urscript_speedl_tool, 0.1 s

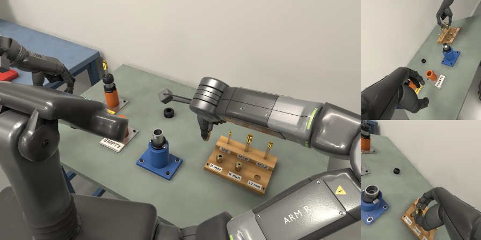R 80 522 511, 1 100 -1, 25 0 97, 18, tips 15 31 124, 23 63 126, 6 64 125, -10 43 56, -22 42 51. L -337 460 586, 0 100 0, -84 0 -54, 32, tips 15 -23 125, 24 -71 126, 6 -70 125, -10 -40 66, -21 -39 59. Camera 710, 1 69 73, 100 -2 0

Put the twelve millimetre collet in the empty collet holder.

speedl(in_tool([0.232, -0.002, -0.033, -0.04, 0.00, -0.20]), a=5) # right
rq_move(248) # right
set_thumb([0.000, 0.000, 0.000]) # right
set_index([0.000, 0.000, 0.000]) # right
set_middle([0.000, 0.000, 0.000]) # right
set_ring([0.000, 0.000, 0.000]) # right
set_little([0.000, 0.000, 0.000]) # right
speedl(in_tool([-0.003, 0.001, 0.001, 0.00, 0.00, 0.00]), a=5) # left
rq_move(169) # left
set_thumb([0.000, 0.000, 0.000]) # left
set_index([0.000, 0.000, 0.000]) # left
set_middle([0.000, 0.000, 0.000]) # left
set_ring([0.000, 0.000, 0.000]) # left
set_little([0.000, 0.000, 0.000]) # left
